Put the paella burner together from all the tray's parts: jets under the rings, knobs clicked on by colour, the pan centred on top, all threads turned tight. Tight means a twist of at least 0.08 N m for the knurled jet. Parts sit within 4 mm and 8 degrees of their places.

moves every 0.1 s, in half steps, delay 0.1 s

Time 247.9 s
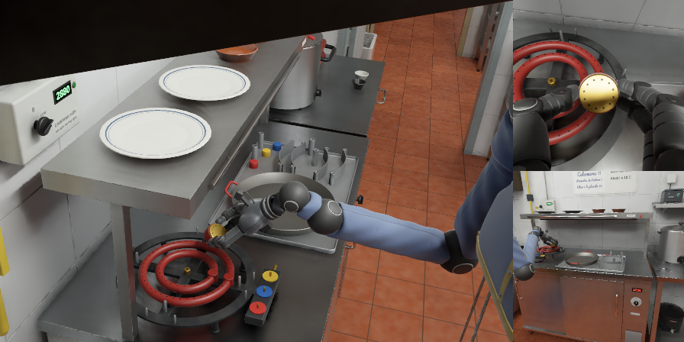C532 R488738554431568526530494595054t500462676i515538678m485538678e649748540

R446496444489486472500
R439506439486486463500
R437516439483486453500
R445520452485488448500
R460520470488490446500
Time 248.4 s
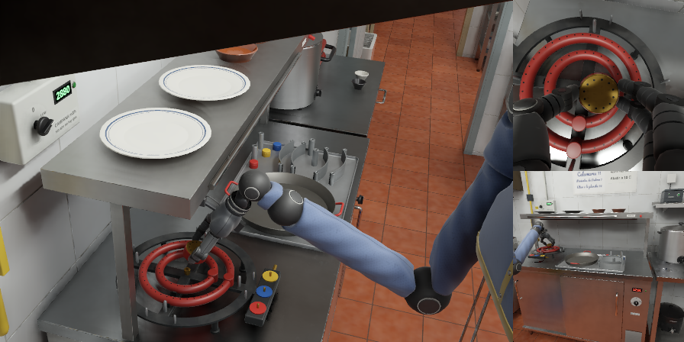C532 R473743539455589508516499599054t500462676i515538678m485538678e612746514

R481510489492496465500
hold
R507494498501500498500
hold
hold
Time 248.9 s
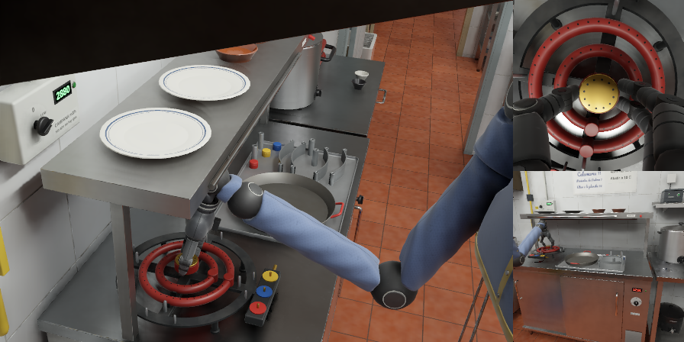C532 R469745537474597503513500599054t500462676i515538678m485538678e602742514

R501500498504500499500
R501504498506500500500
R503510497506500500500
R503512497
R503514497
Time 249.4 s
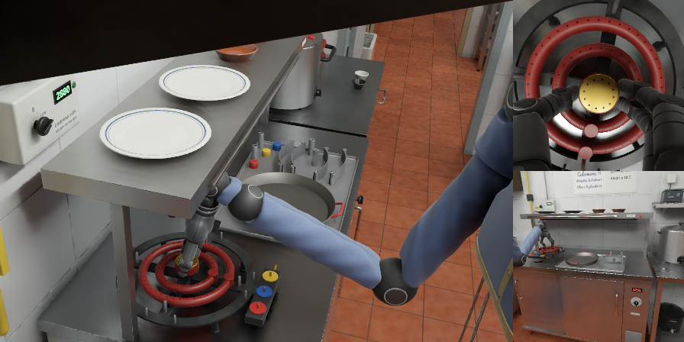C532 R469747537475596507513497599054t500462676i515538678m485538678e603742518

R503514497
R503512497
R503506499
R501500498
hold
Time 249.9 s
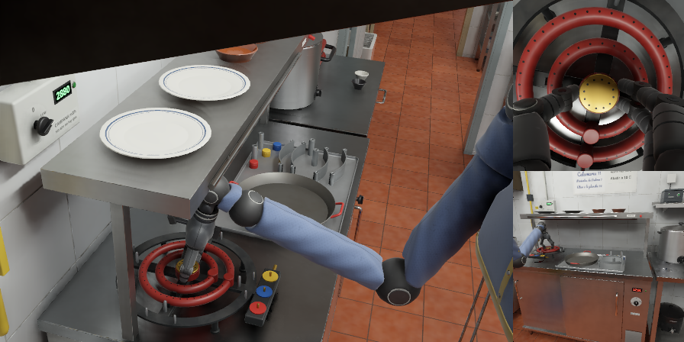C532 R470752537475596507513496599054t500462676i515538678m485538678e605743518

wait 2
R503496499t500506499i500495499m500495499
Rt500501500i500499500m500499500
Rt500499500i500502500m500502500
Rt500497500i500503500m500503500
R501496496t500496500i500504500m500504500
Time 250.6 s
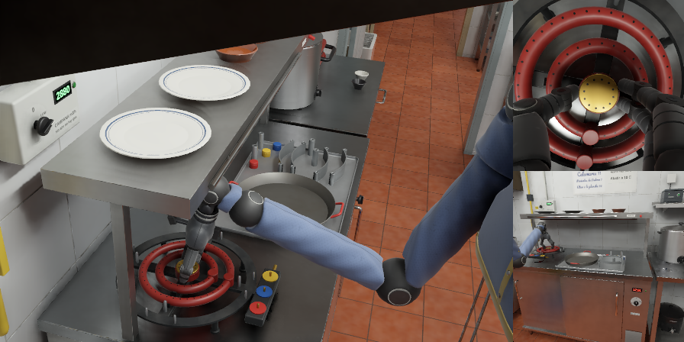C532 R469752537474596507513496599057t500460677i515540678m485540678e605743518

Rt500497500
Rt500498500
Rt500499500
R503492499t500499500
R503484499
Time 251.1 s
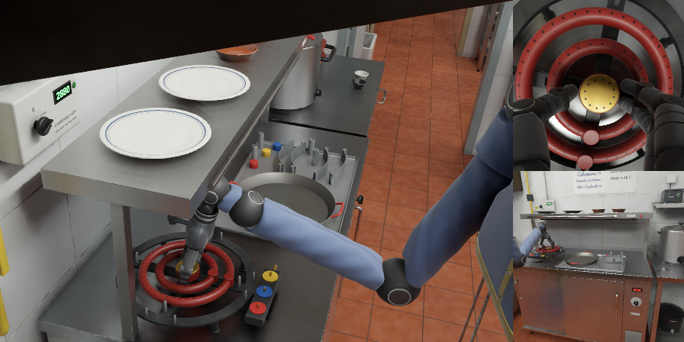C532 R469751537475596507513496599063t500457676i515543678m485543678e605743518

R501476498e486494497
R501470496e484494498
R503474497e485494499
Re491496501
hold
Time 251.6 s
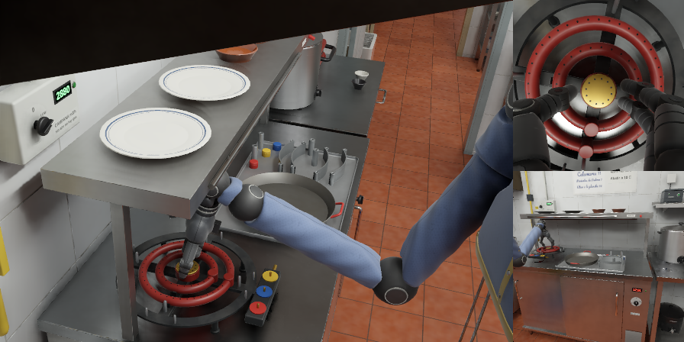C532 R470746537474596507513496599064t500456676i515543678m485543678e603742518

hold
R512488515499506515500t500508500i500492500m500491500
R523480536500512530500t500512500i500488500m500488500
R535478562504518531500t500512500i500488500m500488500
R537480580509520527500t500511500i500488500m500488500
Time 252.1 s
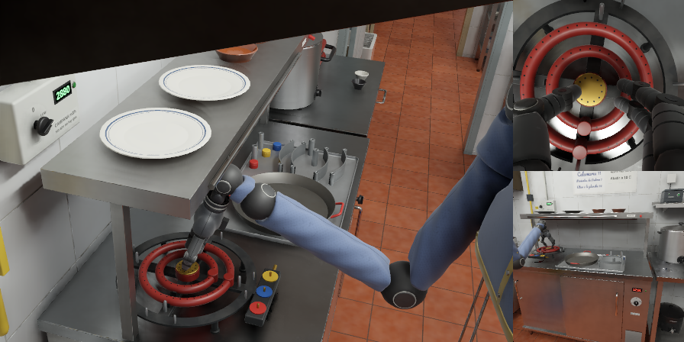C532 R473743544461591510521499598044t500466677i515533678m485533678e613746518

R538480595513522517500t500503499i500497499m500497499
R535482602515524512500t500502500i500497500m500497500
R533486608516526508500t500502499i500498499m500498499
R534492610517526506500t500507499i500494499m500494499
R535492615517524506500t500501500i500499500m500499500
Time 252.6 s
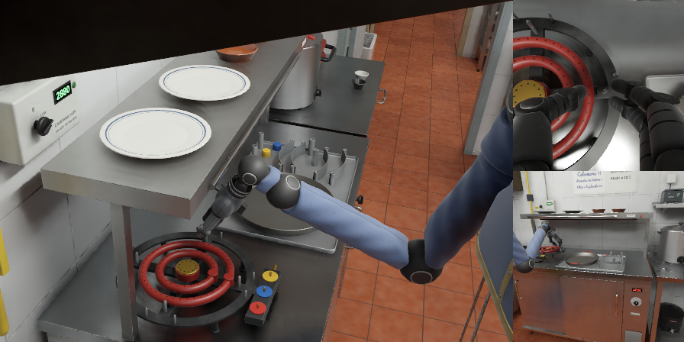C532 R481740572455584530542490590031t500473676i515526677m485526677e628743549

R537496616517524506500t500504499i500497499m500497499
R537500616516524508500t500498501i500502501m500501501
R534502617516524508500t500503500i500498500m500498500
R534504617516524508500t500507498i500495499m500495499
R534502617516524508500t500510497i500492498m500492498
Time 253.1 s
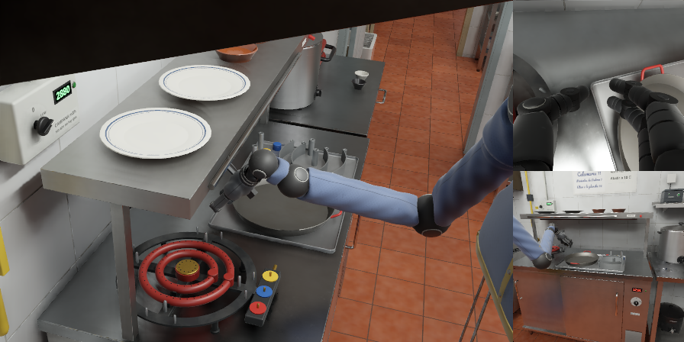C532 R490741605459575552562481576024t500477675i515524677m485523677e641729584

R534502617516522510500t500497501i500501501m500502501
R534504617516522510500e539428591
R535504615517522513500e534422589
R536504617517520513500e528426576
R536506617517520513500m500501500
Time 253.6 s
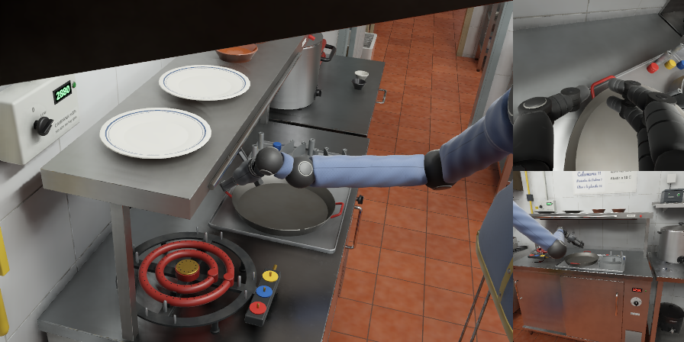C532 R499743637464563569578479559028t500474676i515524678m485525678e650707610

R535504615516518514500i500501500
R535504615516518514500
R535506615516518514500e505460532
R533504614517518517500e501464526
R533506614517516517500e499478515
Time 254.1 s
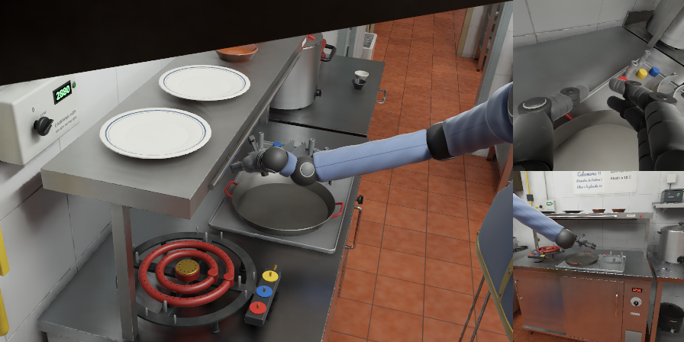C532 R507744670469547583589484542028t500474676i515525678m485525678e653692622

R533508612517516517500e496492505
R532508612517514517500e492502499
R527510606515512518500e488512491
R519510599515512518500e480520484
R506514583513510517500e468530478
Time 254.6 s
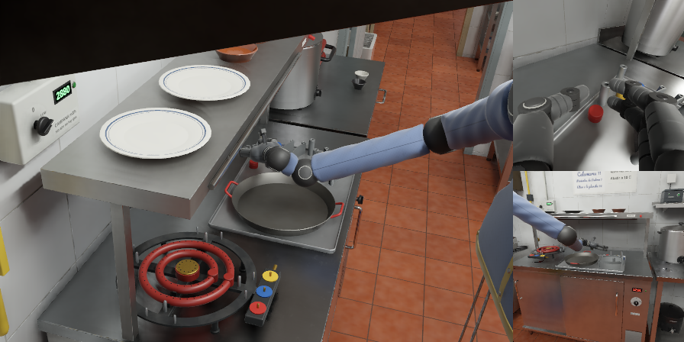C532 R514747700474531592595494529029t500474676i515525678m485525678e651691622

R496514569511508517500e460534475
R496510535507504511500
R497502508
hold
hold
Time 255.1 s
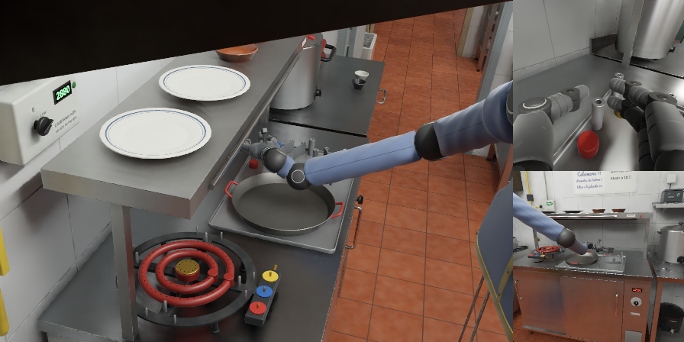C532 R513749710475524594597500526029t500474676i515525678m485525678e646695620

hold
hold
hold
R499498496
hold
hold
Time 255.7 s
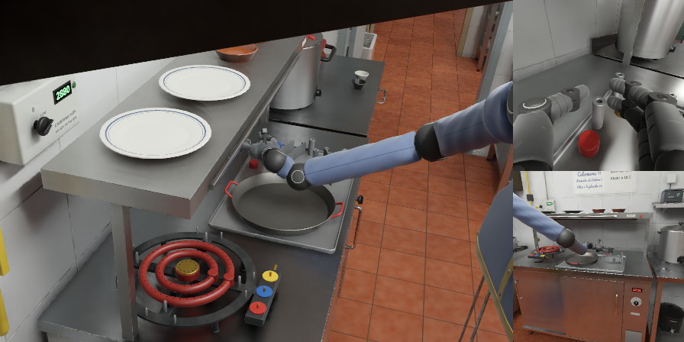C532 R513750710475524594597500526029t500474676i515525678m485525678e646695619

hold
R505512498
R508532496
R506540496
R503534497e485520484
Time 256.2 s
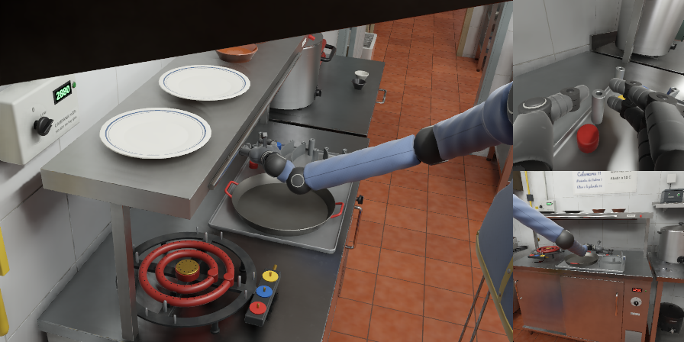C532 R513756709475524594597500526029t500474676i515525678m485525678e645699617

R501518496
R501504496
hold
hold
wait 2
R503494499
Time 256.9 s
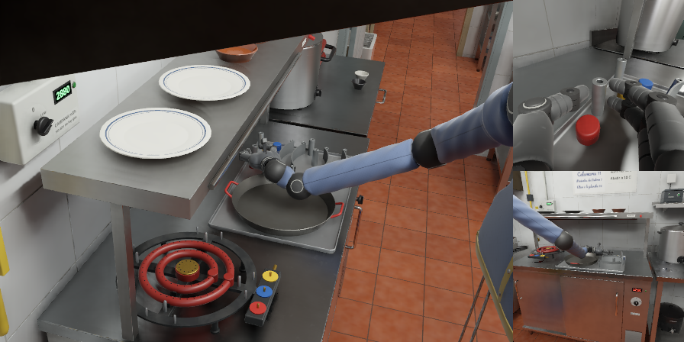C532 R513759709475524594597500526029t500474676i515525678m485525678e644699616

R504492499
hold
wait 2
Rt500504500i500495500m500495500
hold
R501496496t500504500i500495500m500495500
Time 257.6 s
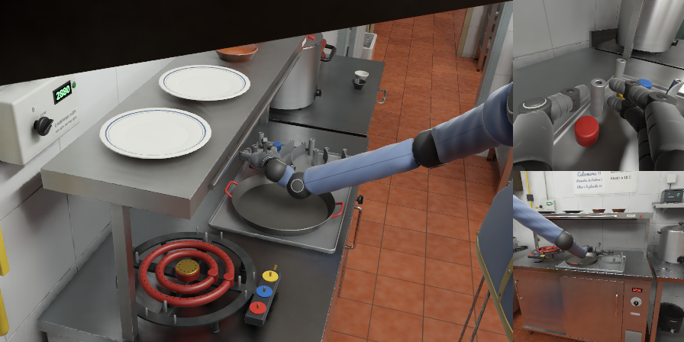C532 R514758710475524594597500526025t500476676i515523678m485523678e644699616

Rt500504500i500495500m500495500
Rt500505500i500495500m500495500
Rt500499500i500495500m500499500
Rt500502499i500498499m500498499
Rt500506498i500496498m500495498
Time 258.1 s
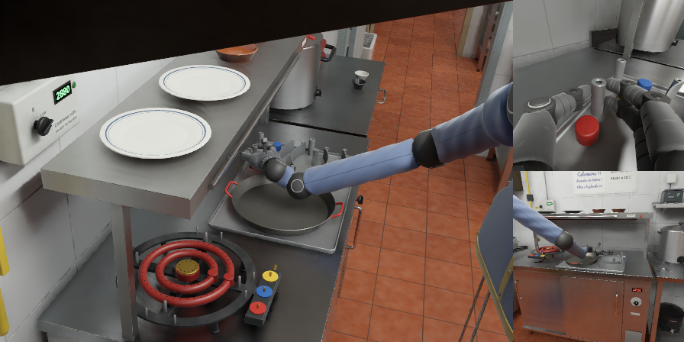C532 R514758709475524594597500526019t500477677i515518679m485519679e644699616

Rt500511496i500495497m500493497
Rt500511496i500494497m500493497
R496480494499498497500i500493497m500492497
R486456486496498492500i500493498
R474438467493496489500e502476518
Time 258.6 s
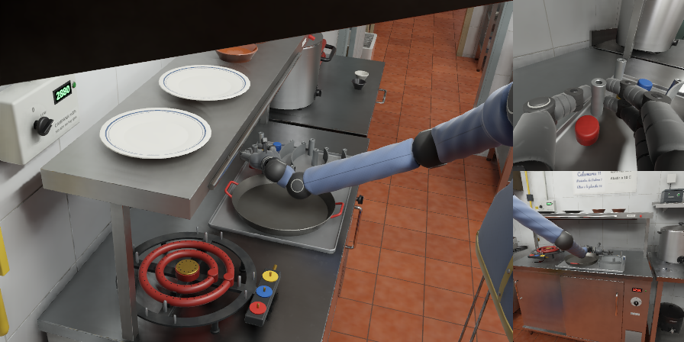C532 R513757709475525593596499526016t500479676i515517677m485518678e645698618

R463440438490494488500e501478515
R457454414488490487500e498492506
R452462399485488488500e495506496
R448466392483488489500e495520485
R446468385478486490500e495536473
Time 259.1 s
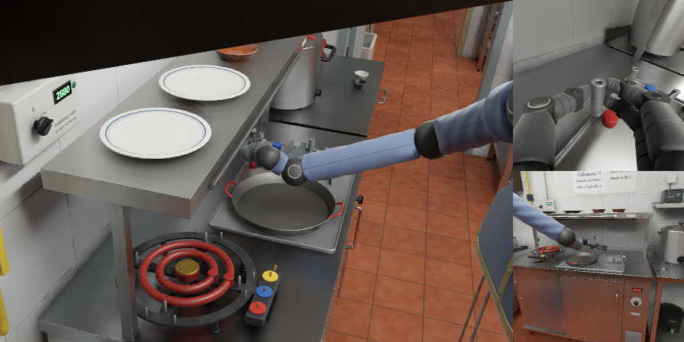C532 R502745689471538588594491534016t500479676i515517678m485518678e645695620

R447474383477484494500e497554456
R448474381476480496500e497572439
R448476381477478500500e495590421
R449478383478478503500e490600405
R449482383478476507500e483604389
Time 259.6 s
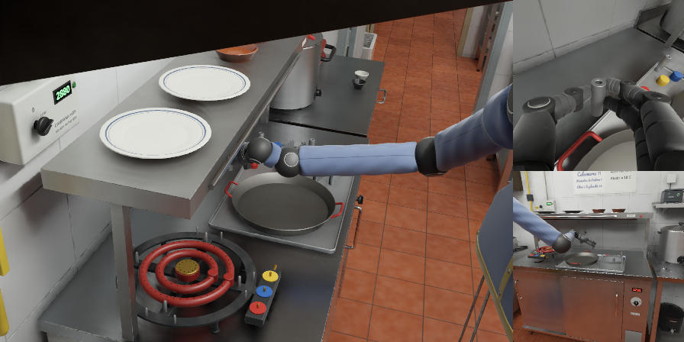C532 R488740658460556573586496551016t500479676i515517678m485518678e643712605

R450482386479476511500e479600382
R453484385482474515500e479590382
R453484385486474516500e479578388
R452484387489474519500e484560405
R448486385492476523500
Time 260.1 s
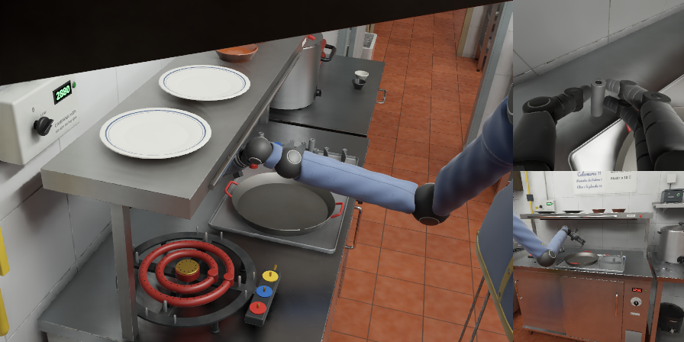C532 R474736627440561551572514568016t500479676i515517678m485518678e639732578

R449488383498478523500
R450490381503478522500e503514474
R448490381506480524500e500506487
R448488381511484523500e491504488
R447490376514486520500e476506483
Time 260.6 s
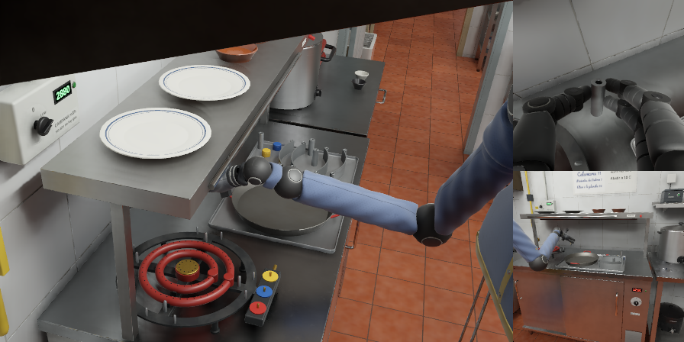C532 R460734597421547538554526580016t500479676i515517678m485518678e638737570

R446490374517488517500e463506478
R447490378520490514500e452506469
R448490381522492510500e442508460
R449492383523494506500e434508453
R451496389524496504500e431506449
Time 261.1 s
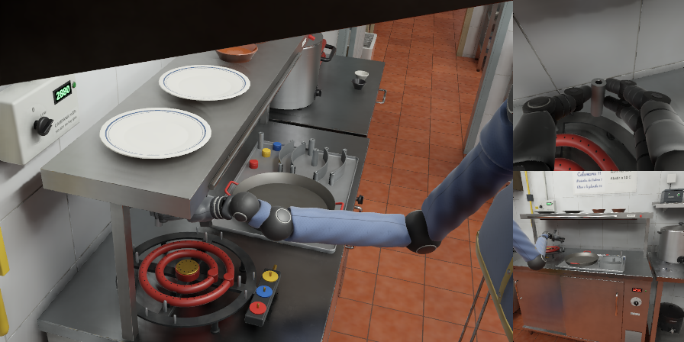C532 R445731565412531537544517588016t500479676i515517678m485518678e625739560

R458506406523498502500e439502452
R467520426522498497500e449500458
R481522453517500495500e465500472
R494512476e483500487
R499498496502500501500e494500498
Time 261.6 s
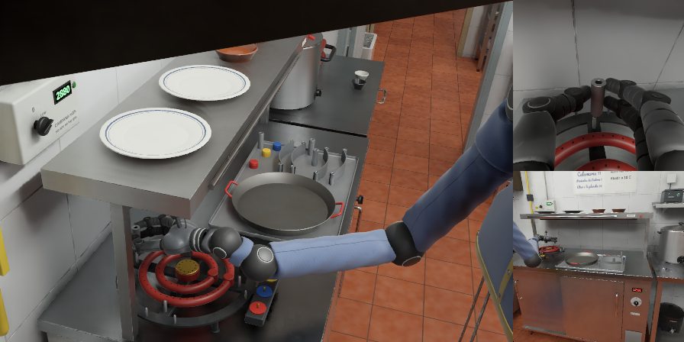C532 R436735546412524541543500590016t500479676i515517678m485518678e614739551

hold
hold
R505500498499500497500
R504504499498500495500
R504510499
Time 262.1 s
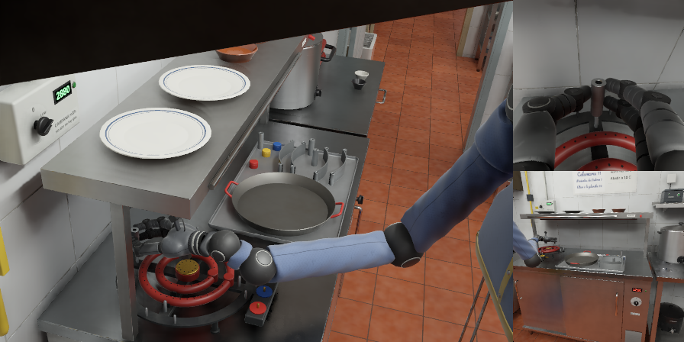C532 R436736546412525541543500590016t500479676i515517678m485518678e614739551

R503516499
R503528497
R503536497
R503534497e504500499
R503524499
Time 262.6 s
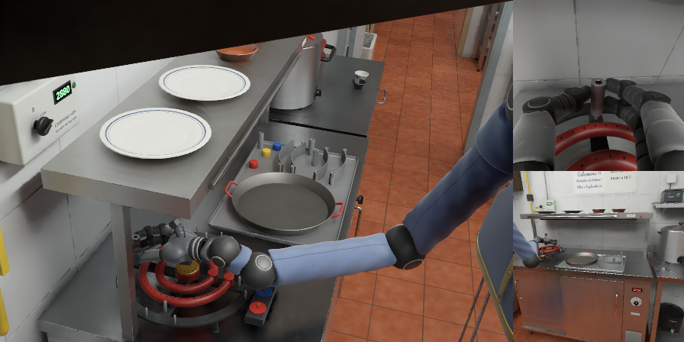C532 R437744546413526541543500591016t500479676i515517678m485518678e616740549

R503510499
Rt500511496m500493498
hold
hold
Rt500505498i500497499m500497499
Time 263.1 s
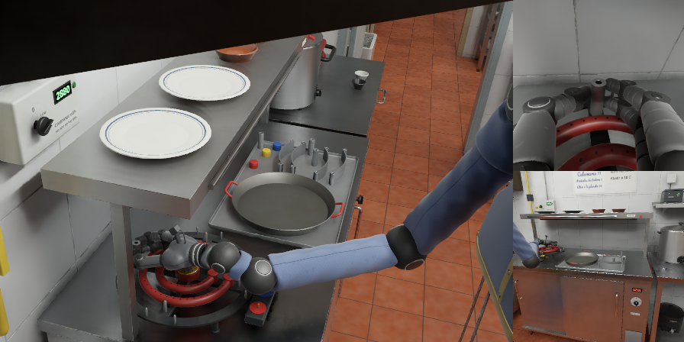C532 R437746546413526541543500591016t500479676i515517678m485518678e616740550

Rt500499500i500499500m500499500
Rt500498500i500501500m500501500
Rt500497500i500503500m500503500
Rt500497500i500504500m500504500
Rt500497500i500505500m500504500
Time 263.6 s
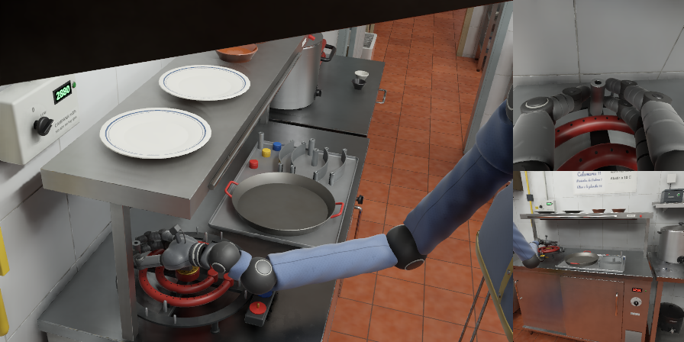C532 R437746546413526541543500591022t500476677i515520678m485521678e616740550

Ri500505500m500504500
hold
hold
hold
R501478498
R498446499496502501500
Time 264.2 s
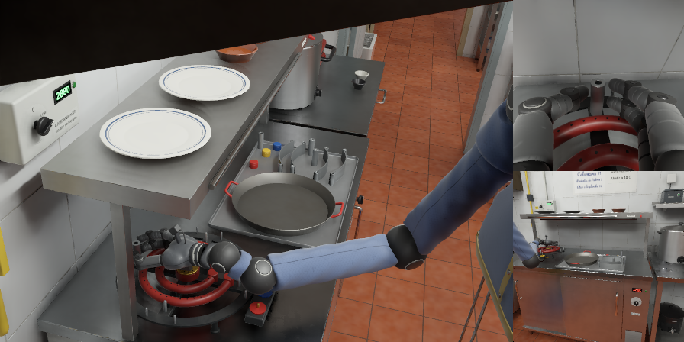C532 R437746546413526541543500591028t500474677i515525678m485525678e616740550

R505426517493504502500e489492513
R518430545494504500500e503490533
R531444577494506498500e520488550
R543458597495508496500e534488557
R550470608497508497500e542486560
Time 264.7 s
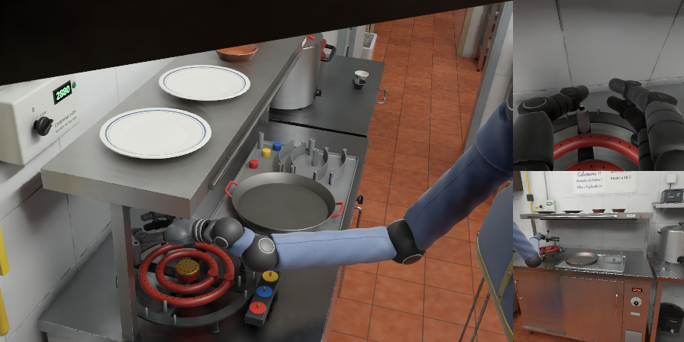C532 R440732555414529542545504589029t500474677i515525678m485525678e617738555

R552478613498508495500e548486560
R555482618498508495500e551484559
R555486616498510493500e552484555
R559488619498510495500e553482553
R558490621498510495500e552482549
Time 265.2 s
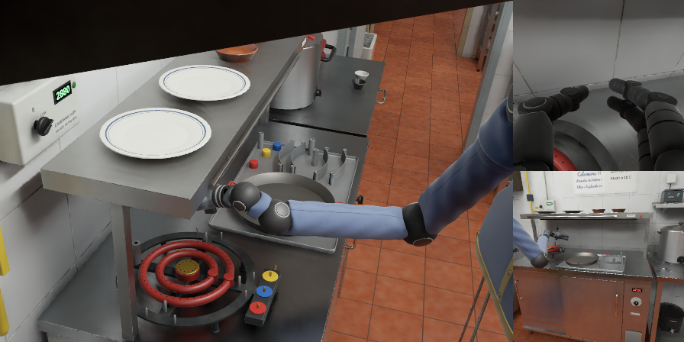C532 R454727589420535548553505585029t500474677i515525678m485525678e633734574

R558492621500510494500e553482543
R557492619500510494500e548482537
R557494619499510496500e548484532
R559494619499510496500e545486529
R557492617499508496500e538488525
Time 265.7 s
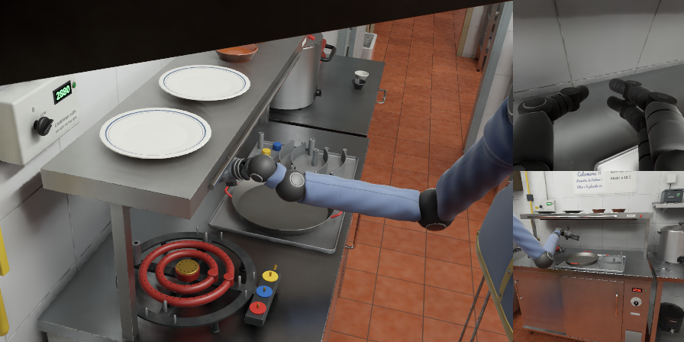C532 R469726622426539554560503580029t500474677i515525678m485525678e646729584

R559494619500510494500e534486523
R558494621500510494500e528486523
R557496617499510496500e525486520
R557494617499510496500e520486520
R559494617499510496500e518484521
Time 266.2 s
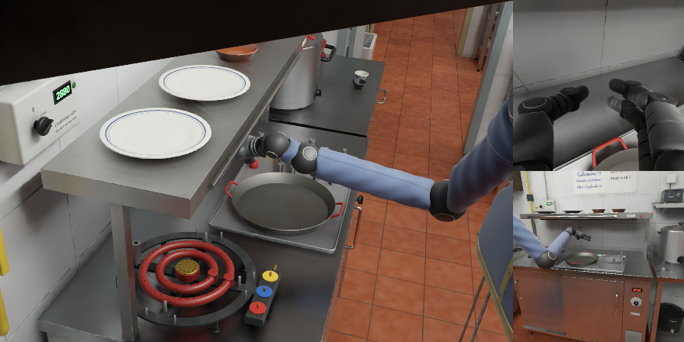C532 R484726655432543560566500575029t500474677i515525678m485525678e655725590

R557494617499510496500e513484522
R557498617501510496500e511482523
R558500615501510496500e508480524
R558500615501510496500e506478525
R560504616501510496500e503478527
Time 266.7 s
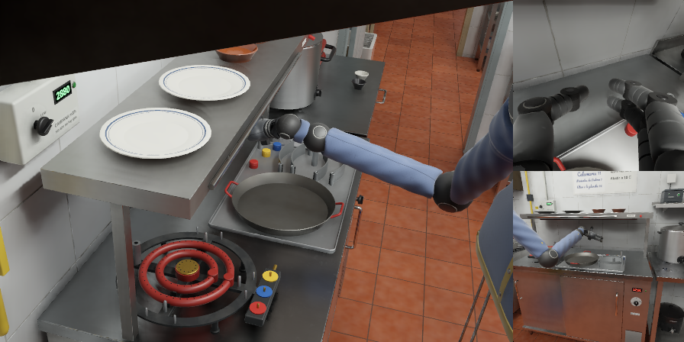C532 R499726687439545565573498569029t500474677i515525678m485525678e659720596

R557512612501510496500e501478526
R556522614501510498500e497478525
R555530612500510500500e494480523
R553542607500510500500e488482521
R547550598501510503500e480484518
